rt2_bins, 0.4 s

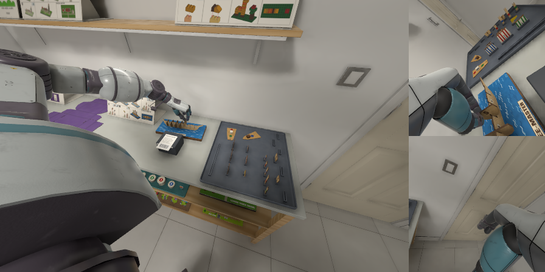R 648 -246 496, 0 0 -100, 100 0 0, 119, tips 21 -14 152, 30 130 154, 6 130 155. L 574 680 101, 28 10 -96, -65 76 -11, 0, tips 22 -49 153, 25 -68 155, 9 -55 85. Base. Head 48 44. Camera 174 60 640, 49 53 -69, 74 -68 0

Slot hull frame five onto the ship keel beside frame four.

0 128 128 128 128 128 128 0 128 128 128 128 128 128 128 128 128 129 128 120 128 128 128 255 128 128 128 128 128 128 128 128 128 128 128 128 128 128
